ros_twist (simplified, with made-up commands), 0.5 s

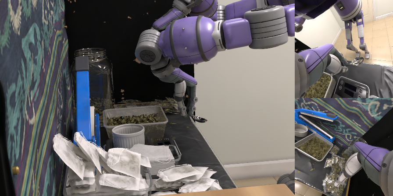R 539 -152 232, 0 0 -100, 100 0 0, 96, tips 15 -12 123, 21 106 124, 4 106 125, -13 107 122. L 533 174 111, -4 6 -100, 77 63 1, 2, tips 15 -38 124, 23 -54 126, 6 -55 125, -10 -43 56. Camera 758 1417 501, -9 -96 -26, -99 11 -5

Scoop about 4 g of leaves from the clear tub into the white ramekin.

right_twist: {linear: {x: 0.000, y: 0.000, z: 0.000}, angular: {x: 0.00, y: 0.00, z: 0.00}}
right_gripper: {position: 0.096}
right_thumb: {thumb_x: 0.000, thumb_y: 0.000, thumb_z: 0.000}
right_index: {index_x: 0.000, index_y: 0.000, index_z: 0.000}
right_middle: {middle_x: 0.000, middle_y: 0.000, middle_z: 0.000}
right_ring: {ring_x: 0.000, ring_y: 0.000, ring_z: 0.000}
left_twist: {linear: {x: 0.036, y: -0.019, z: 0.017}, angular: {x: -0.09, y: -0.13, z: 0.69}}
left_gripper: {position: 0.000}
left_thumb: {thumb_x: 0.000, thumb_y: 0.000, thumb_z: 0.000}
left_index: {index_x: 0.000, index_y: 0.000, index_z: 0.000}
left_middle: {middle_x: 0.000, middle_y: 0.000, middle_z: 0.000}
left_ring: {ring_x: 0.000, ring_y: 0.000, ring_z: 0.000}
